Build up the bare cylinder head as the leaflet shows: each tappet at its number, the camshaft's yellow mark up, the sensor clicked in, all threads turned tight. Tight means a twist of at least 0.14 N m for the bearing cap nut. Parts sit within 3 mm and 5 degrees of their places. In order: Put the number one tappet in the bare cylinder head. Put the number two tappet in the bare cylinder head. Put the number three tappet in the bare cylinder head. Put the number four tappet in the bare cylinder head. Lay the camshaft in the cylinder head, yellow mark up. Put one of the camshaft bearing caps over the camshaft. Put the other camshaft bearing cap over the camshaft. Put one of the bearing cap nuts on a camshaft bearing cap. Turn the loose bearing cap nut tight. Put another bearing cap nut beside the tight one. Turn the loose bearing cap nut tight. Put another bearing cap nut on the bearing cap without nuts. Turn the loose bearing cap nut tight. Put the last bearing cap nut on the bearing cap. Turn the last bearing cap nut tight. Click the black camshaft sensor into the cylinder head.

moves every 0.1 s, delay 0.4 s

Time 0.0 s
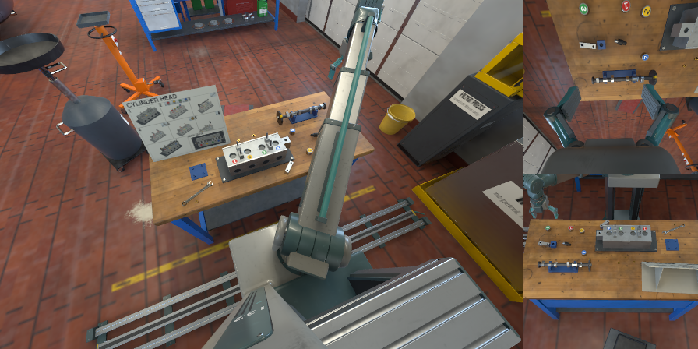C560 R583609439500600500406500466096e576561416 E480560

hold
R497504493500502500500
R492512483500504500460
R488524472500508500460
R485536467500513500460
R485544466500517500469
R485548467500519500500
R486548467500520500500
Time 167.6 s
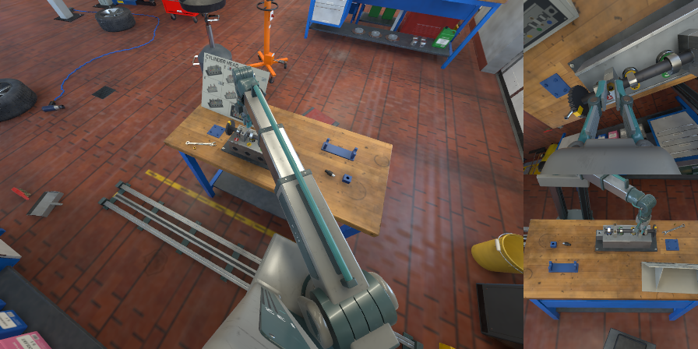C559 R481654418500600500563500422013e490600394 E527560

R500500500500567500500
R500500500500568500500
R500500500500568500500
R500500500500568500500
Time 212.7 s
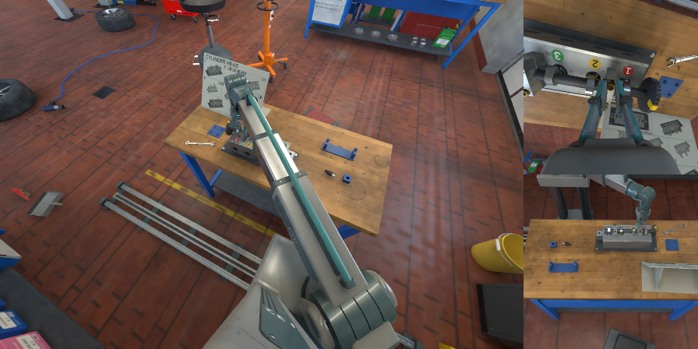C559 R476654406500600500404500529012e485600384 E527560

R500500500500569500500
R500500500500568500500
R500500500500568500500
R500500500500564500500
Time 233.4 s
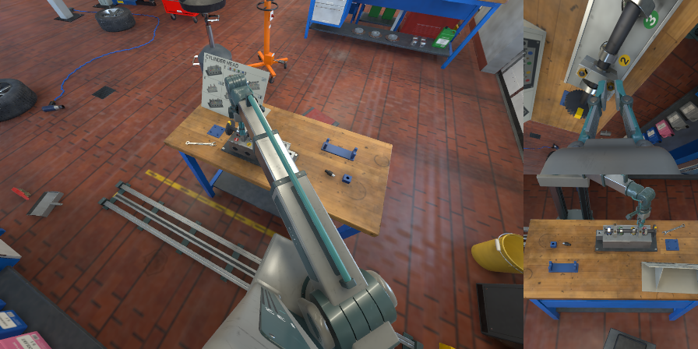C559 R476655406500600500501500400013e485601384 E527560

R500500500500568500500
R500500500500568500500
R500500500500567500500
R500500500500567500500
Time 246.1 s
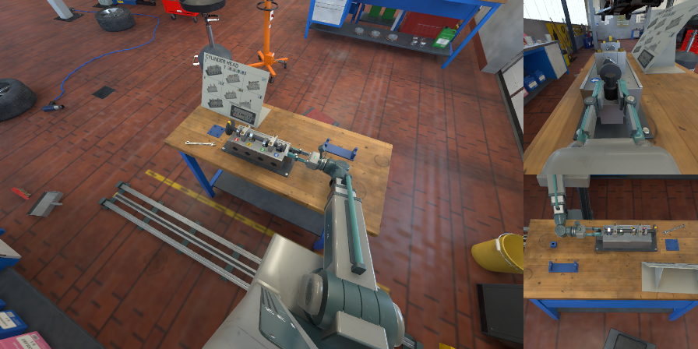C559 R535668384410500544544500590021e579659337 E527560

hold
R503501499
R516498492
R529492486500500500528
R535477483
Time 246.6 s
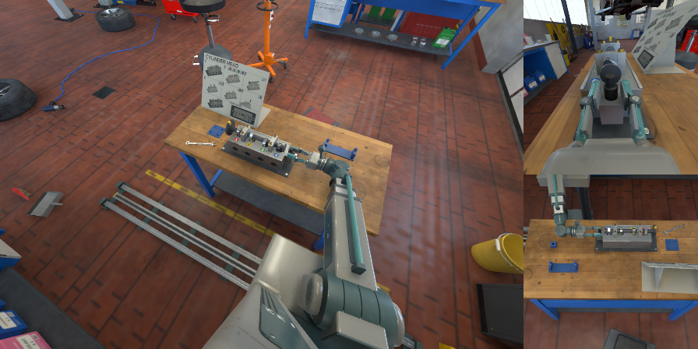C559 R535668384410500544544500590033e579659337 E527560

R532463484
R524453487
R518451491
R513456494
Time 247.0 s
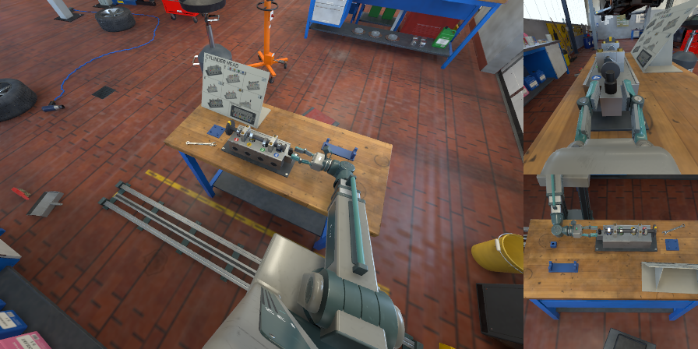C559 R541667381410500544544500590043e582658335 E527560

R510464495
R506478497
hold
hold
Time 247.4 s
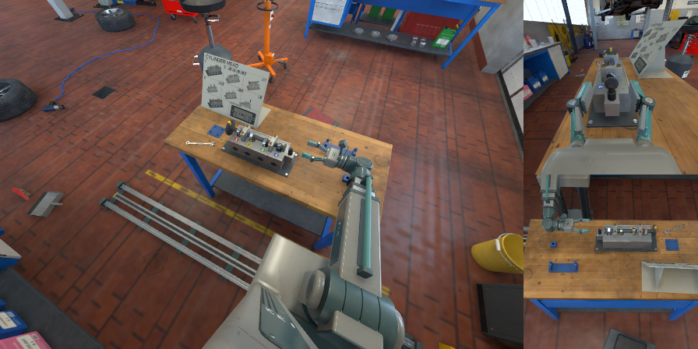C559 R550651377410501544544500590061e590646331 E527560

hold
hold
hold
hold
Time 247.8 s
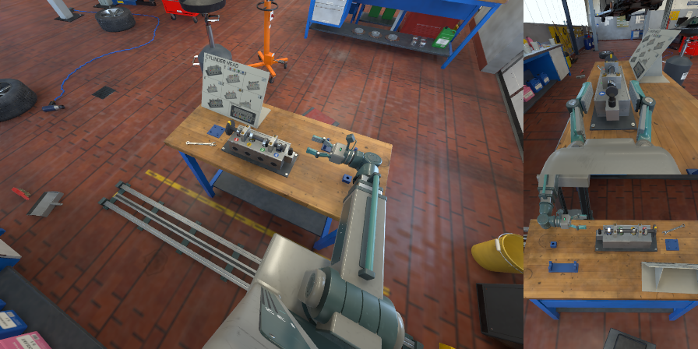C559 R552643376410501544544500590061e592639329 E527560

hold
hold
hold
hold
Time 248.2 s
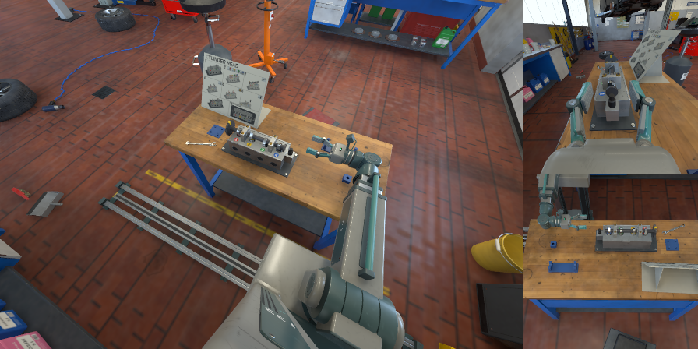C559 R552643376410500544544500590061e592639329 E527560

hold
hold
hold
hold
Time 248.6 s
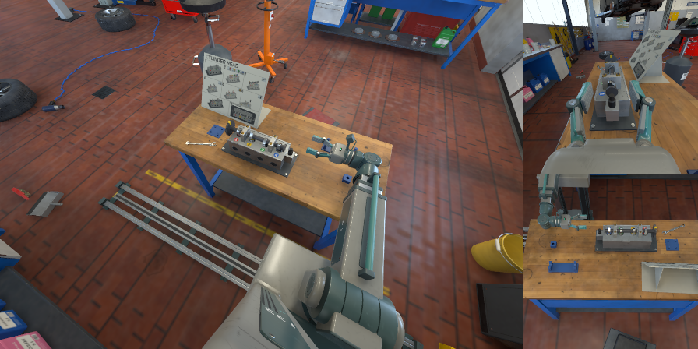C559 R552643376410500544544500590061e592639329 E527560

done
